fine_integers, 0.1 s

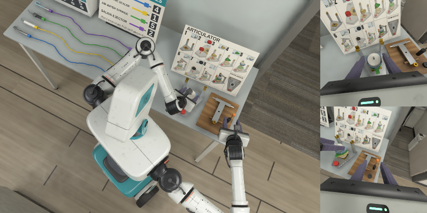R 485 -237 201, 65 40 -64, 56 -83 4, 52. L 471 18 126, 71 13 -69, 19 -98 0, 68. Base. Camera -90 -255 1426, 28 24 -93, 74 -67 5
48485,-23682,20085,-25494,-8003,-12025,5167,47116,1792,12554,-28120,-2645,-11977,6842,0,0,0

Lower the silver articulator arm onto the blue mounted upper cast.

47510,-21814,17489,-25735,-7540,-12025,5167,46132,1847,15554,-28117,-2652,-11982,6842,-1,2,2
